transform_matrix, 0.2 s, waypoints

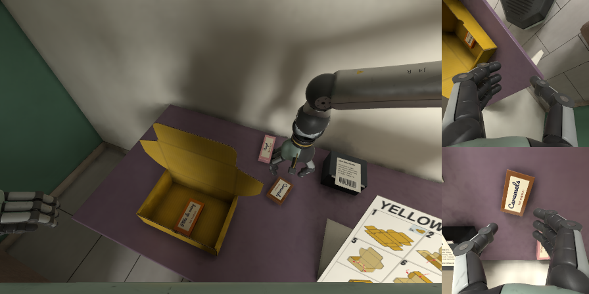R 474 -224 86, -2 -2 -100, 35 94 -2, 62, tips 0 -41 145, 23 39 147, 0 39 147, -23 39 147. L 275 416 191, 14 -40 -91, -30 86 -42, 50, tips 0 35 145, 23 -33 147, 0 -33 146, -23 -33 146. Base. Head 0 52. Camera 128 1 657, 61 0 -79, 0 -100 0
right matrix: -0.935 0.353 -0.019 0.474 0.353 0.935 -0.017 -0.224 0.012 -0.023 -1.000 0.086; gripper: 0.062; thumb: 0.000 -0.041 0.145; index: 0.023 0.039 0.147; middle: 0.000 0.039 0.147; ring: -0.023 0.039 0.147
left matrix: -0.943 -0.299 0.144 0.275 -0.332 0.855 -0.397 0.416 -0.004 -0.423 -0.906 0.191; gripper: 0.050; thumb: 0.000 0.035 0.145; index: 0.023 -0.033 0.147; middle: 0.000 -0.033 0.146; ring: -0.023 -0.033 0.146
base: 0.000 0.000 0.000
head: 0.000 0.909

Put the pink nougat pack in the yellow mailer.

right matrix: -0.939 0.345 -0.011 0.527 0.345 0.939 -0.009 -0.214 0.007 -0.013 -1.000 0.087; gripper: 0.063
left matrix: -0.943 -0.299 0.145 0.274 -0.332 0.855 -0.398 0.416 -0.005 -0.423 -0.906 0.191; middle: 0.000 -0.032 0.147; ring: -0.023 -0.033 0.147
